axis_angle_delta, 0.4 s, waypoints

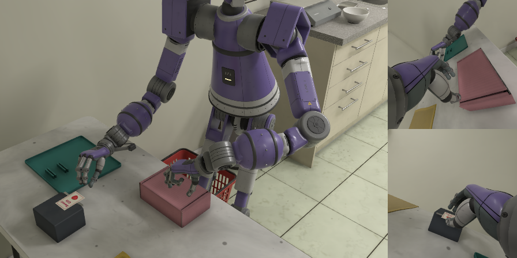R 567 -228 107, 73 24 -64, 67 -10 73, 23, tips 15 27 124, 24 66 125, 7 66 125, -10 40 66. L 450 63 135, 10 -17 -98, -3 98 -17, 50, tips 15 -14 124, 24 -79 125, 6 -79 126, -10 -40 66. Base. Camera 1358 671 1054, -72 -44 -54, -54 84 2

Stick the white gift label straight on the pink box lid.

right position: 0.6 -0.1 -0.7; rotation: -0.20 -0.98 0.00 4.2; gripper: 2.4; thumb: 0.0 0.0 0.0; index: 0.1 0.1 0.0; middle: 0.0 0.0 0.0; ring: 0.0 0.0 0.0
left position: 0.0 0.0 0.0; rotation: 0.36 0.04 0.93 0.1; gripper: 2.5; thumb: 0.0 -1.3 0.0; index: 0.0 1.3 0.0; middle: 0.0 1.4 0.0; ring: 0.0 0.0 0.0
base: 0.0 0.0 0.0
